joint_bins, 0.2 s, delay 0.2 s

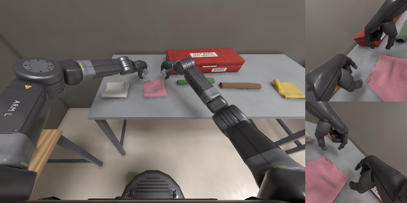R joints 59 14 -42 63 37 -49 6, 704 -77 930, 28 12 -95, 87 39 31, 25, tips 15 19 124, 15 74 125, 6 44 74, -10 40 66, -21 39 59. L joints 93 18 -115 62 60 -21 52, 704 58 932, 28 -13 -95, -87 38 -31, 24, tips 15 -20 124, 15 -74 125, 6 -44 74, -10 -40 66, -21 -39 59. Torso joints 310. Base. Head 0 49. Camera 86 0 1397, 64 0 -77, 0 -100 0

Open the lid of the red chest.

128 128 128 129 128 128 128 66 128 128 128 128 128 128 128 128 128 128 128 128 128 128 128 128 128 128 128 128 128 128 65 128 128 128 128 128 128 128 128 128 128 128 128 128 128 128 128 128 128 128 128 128
